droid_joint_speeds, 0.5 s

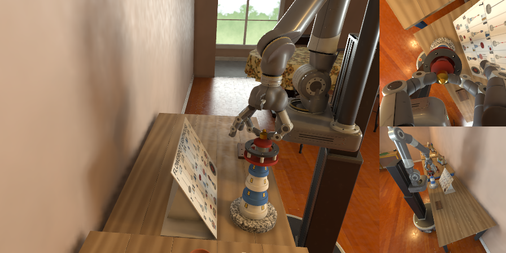R joints -13 -7 51 134 -9 59 59, 195 312 337, 0 0 -100, 96 -26 0, 21, tips 0 -25 158, 30 95 176, 0 20 160, -30 94 176. Torso joints 780. Base. Camera 158 1155 759, 29 -85 -43, -94 -33 1

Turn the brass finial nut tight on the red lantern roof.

[0.25, -0.05, 0.23, 0.00, 0.06, 0.01, 1.86, 0.96, 0.000, 0.000, 0.000, 0.000, 0.000, 0.000, 0.000, 0.000, 0.000, 0.000, 0.000, 0.000, 0.000, 0.000, 0.000, 0.000]
